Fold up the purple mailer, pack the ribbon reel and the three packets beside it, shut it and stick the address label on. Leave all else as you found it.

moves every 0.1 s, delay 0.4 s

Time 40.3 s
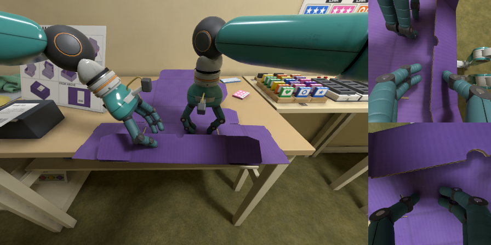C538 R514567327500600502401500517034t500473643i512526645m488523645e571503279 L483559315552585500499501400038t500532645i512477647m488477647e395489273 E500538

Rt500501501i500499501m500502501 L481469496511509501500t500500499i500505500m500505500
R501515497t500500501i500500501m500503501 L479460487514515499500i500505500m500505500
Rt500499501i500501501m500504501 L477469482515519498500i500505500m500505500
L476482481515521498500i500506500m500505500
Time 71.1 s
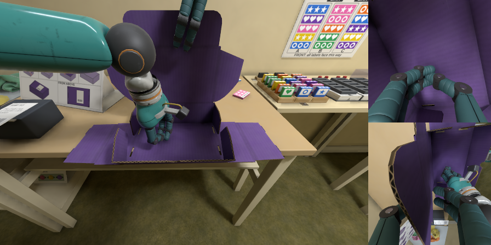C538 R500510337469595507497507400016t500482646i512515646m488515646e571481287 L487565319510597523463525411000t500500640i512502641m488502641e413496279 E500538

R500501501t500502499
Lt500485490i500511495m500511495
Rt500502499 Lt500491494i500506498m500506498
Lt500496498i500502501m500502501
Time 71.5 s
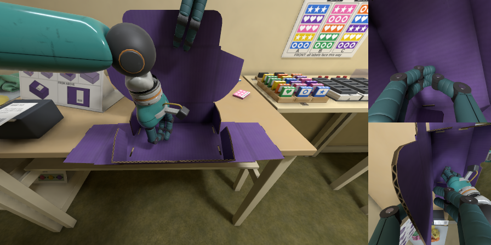C538 R500510337469595507497507400014t500484646i512515646m488515646e571481287 L487565319510597523463525411000t500499640i512502641m488502641e413496279 E500538

Lt500502501i500497503m500497503
Lt500501500i500498502m500498502
Rt500499500i500496500m500495500 Lt500489494i500507498m500506498
Lt500481487i500513493m500513493
Ri500495500 Lt500481488i500513494
Ri500495500m500495500
Ri500495500m500495500 Lt500482489i500513494m500513494
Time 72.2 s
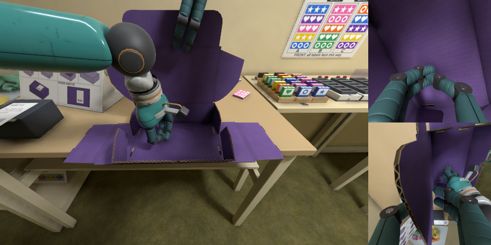C538 R500510337469595508497507400014t500484645i512515646m488515646e571481287 L487565319510597523463525411000t500501640i512501641m488501642e413496279 E500538

Ri500495500m500495500 L500513497
Ri500495500m500496500
Rt500508498i500496498m500496498
Rt500518492i500489494m500489494 Lt500485490i500511495m500511495
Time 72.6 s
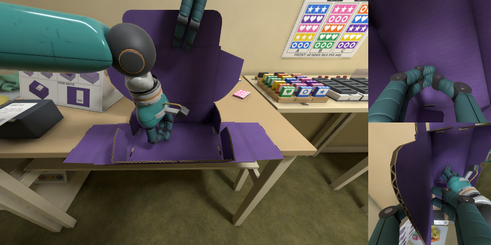C538 R500510337469595507497507400010t500483645i512510646m488510647e571481287 L487565319510597523463525411000t500499640i512502641m488502641e413496279 E500538

Rt500527485i500483489m500482489 Lt500491494i500506498m500506498
Rt500526484i500482489m500481488 Lt500496498i500501501m500501501
Rt500526485i500482490m500480489 Lt500502500i500497503m500497503
R500500501 Lt500493496i500504500m500504500
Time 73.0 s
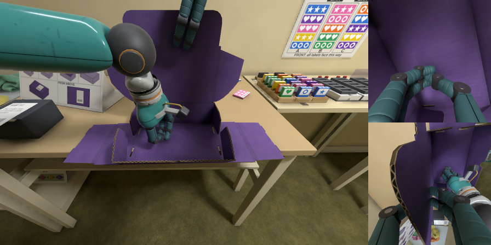C538 R500510337469595507497507400004t500483645i512505646m488505646e571481287 L487565319510597523463525411000t500499640i512502641m488502641e413496279 E500538

R498500500500499500500 Lt500483489i500512495m500512495
R496500500500498500500t500525486i500482490 Lt500481488i500513494m500513494
R495500500500497500500
R494500500
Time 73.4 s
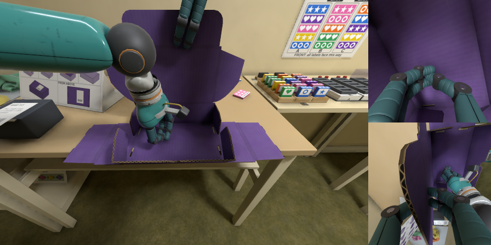C538 R500511337469595507497507400000t500488643i512502644m488503644e571481287 L487565319510597523463525411000t500500640i512502641m488502641e413496279 E500538

Lt500482489
hold
R496500500
hold
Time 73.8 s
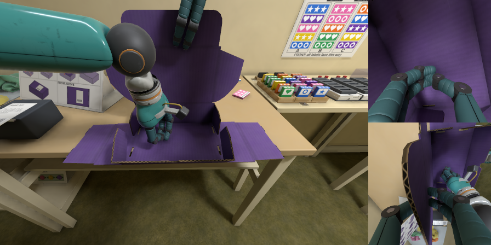C538 R500511337470595507500507400000t500489643i512502644m488503645e570481287 L487565319510597523463525411000t500499640i512503640m488503641e413496279 E500538

R496501500 Lt500488492i500508497m500508497
R496503500 Lt500493496i500504500m500503500
R496504500 Lt500499499i500499502m500499502
R496506500 Lt500505502i500494504m500494504
Lt500495497i500502500m500502500
Lt500484490i500510495m500510495
Lt500481488i500513494m500513494
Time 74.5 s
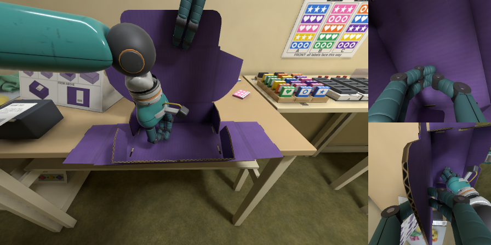C538 R500511337469595507500507400000t500489643i512502644m488503645e570481287 L487565320510597524463525411000t500499640i512502641m488503641e413496279 E500538

R496506500
L500513496
L500497500499500500500t500488493i500507498m500507498
L500489498t500512503i500484505m500484505
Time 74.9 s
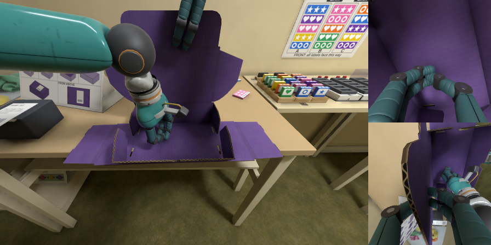C538 R500511338469595507500507400000t500489643i512502644m488503645e570481287 L487565320510597524463525411000t500500640i512502641m488502641e412496279 E500538

L501476499500500500500t500538507i500465507m500458506
L500463499t500545506i500450504m500452504
R498505499 L494456497499499499500
L485455492498498496500t500524499m500479498
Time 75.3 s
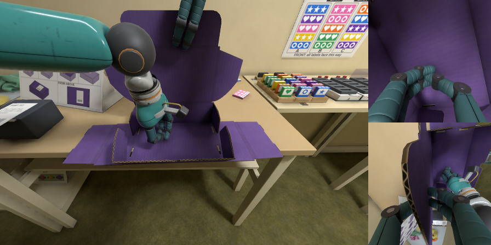C538 R500511338469595507500507400000t500489643i512502644m488503645e570481287 L487565319509597523463525411000t500499640i512502641m488502641e412496280 E500538

R499506499 L471462488497497492500e460479485
R499507499 L457475486497495489500e446483471
L448487487496493486500
L444495488495493485500m500499500
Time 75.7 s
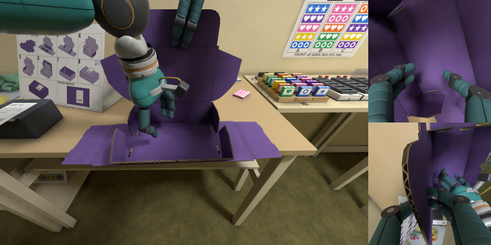C538 R499511337469595507500507400000t500489643i512502644m488503645e569481287 L486549318510597523463525410062t500539647i512459648m488459648e409488281 E500538

L443501487495493484500
L444506485495492482500
L445513481495491480500
L449519477494491479500
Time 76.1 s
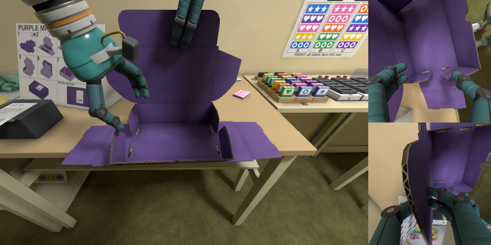C538 R499511337469595507500508400000t500489643i512502644m488503645e570481287 L469536312524595520474526407083t500550645i512450647m488451646e387481269 E500538

L453524474494490478500
L460528472494489477500
L464535470494489476500
L470542470494490476500
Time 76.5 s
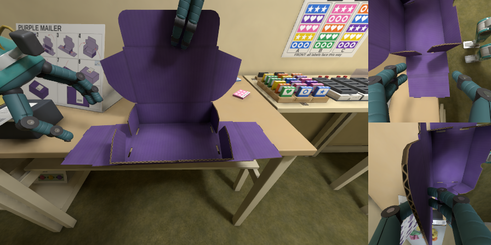C538 R499511337469595507500508400000t500489643i512502644m488503645e570481287 L445538305546587517492523403083t500551645i512450647m488450647e367475243 E500538

Rm500480488 L480547474494491478500
L491550482496492483500e513558477
L501546490497494489500e518556484
L508536497498497494500e517542495
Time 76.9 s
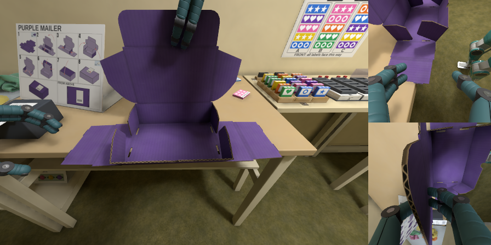C538 R499511337469595507500508400000t500489643i512502644m488503645e570481287 L429548295568571518511514402083t500551645i512450647m488450647e360476222 E500538

L509525501e512525502
L505511502
hold
hold
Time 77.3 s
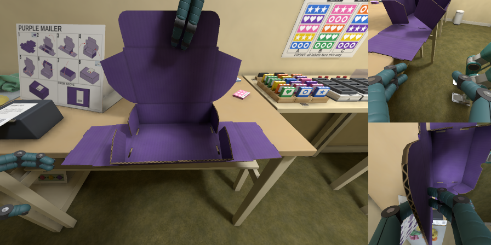C538 R499511337469595507500508400000t500489643i512502644m488502644e570481287 L422567287584550523526501404084t500551645i512450647m488450647e365499211 E500538

hold
L507502503
L515503506
L519502507
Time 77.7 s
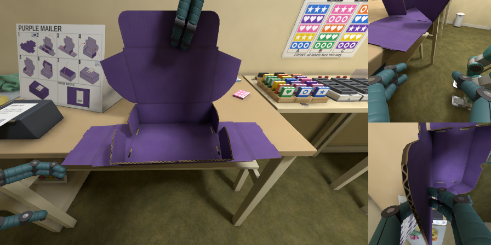C538 R499511337469595507500508400000t500489643i512502644m488502644e569481287 L425576287585547524528499404084t500551645i512450647m488450647e368506212 E500538

L517499507
L509488504500501500500
L502475503500503501500
L499470503499504502500
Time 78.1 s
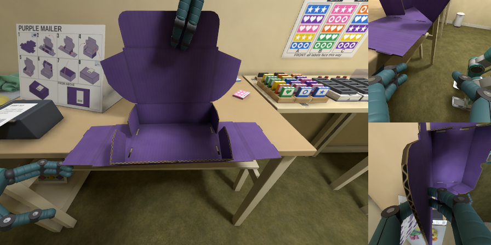C538 R499511337469595507500508400000t500489643i512502644m488502644e569481287 L429576289585547524528499404084t500551645i512450647m488450647e369507213 E500538

L500468504499504502500
L504468505497504503500e490473511
L508469505496503505500e490468514
L514471505498501509500
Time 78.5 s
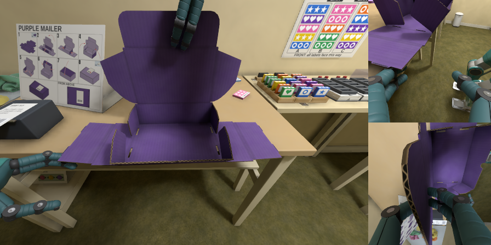C538 R499511337469595507500508400000t500489643i512502644m488502644e569481287 L432569290585549522525499403083t500551645i512450647m488450647e367504215 E500538

L519474505500499513500
R500506500 L522478505502497516500
L523483504504496516500
L520489503505495513500
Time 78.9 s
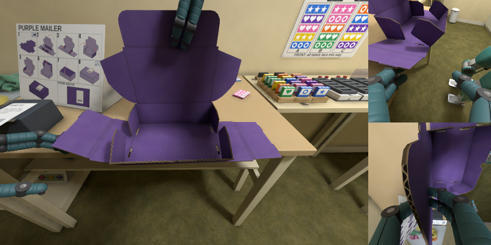C538 R499511337469595507500508400000t500489643i512502644m488502644e570481287 L435555291582555516521497402083t500551645i512450647m488450647e363492219 E500538

L516494502506495511500e502484514
L515497501506495510500e503497511
L516498500507495510500e503516505
L517500500508493511500e504533501
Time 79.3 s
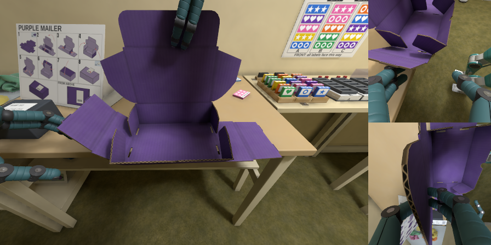C538 R499511337469595507500507400000t500489643i512502644m488502644e569481287 L444547292566572522525507403083t500551645i512450647m488450647e361476227 E500538

L516502500509491512500e508541504
L516503500510490513500e514548507
R500505499 L516505499511489513500
L513503499509490510500i500502500e521548505
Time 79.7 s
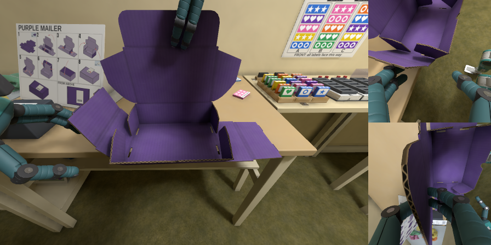C538 R499511337469595507500507400000t500489643i512502644m488502644e569481287 L451546292552578535531521407084t500551645i512449646m488450647e362474231 E500538

R500506499 L512503499507494507500e524553493
L510503498505496506500i500503500e537574469
L507505497504495506500e549580456
L504505498503495506500i500503500e552565461
